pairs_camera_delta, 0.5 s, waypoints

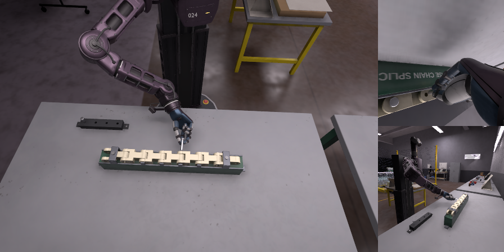R -28 54 743, 4 85 -52, 69 36 63, 0, tips 13 33 104, 20 41 105, 5 48 105, -9 34 51, -18 33 47. Base. Camera 739, 3 -52 -86

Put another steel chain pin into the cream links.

position x=-1 y=+4 z=-3 rotation rx=-2.1 ry=-0.2 rz=-0.5 thumb thumb_x=+0 thumb_y=+4 thumb_z=-1 index index_x=+0 index_y=-1 index_z=+0 middle middle_x=+0 middle_y=-3 middle_z=-1 ring ring_x=+0 ring_y=+0 ring_z=+0 little little_x=+0 little_y=+0 little_z=+0 | base forward=+0 left=+0 turn_left=+0.0
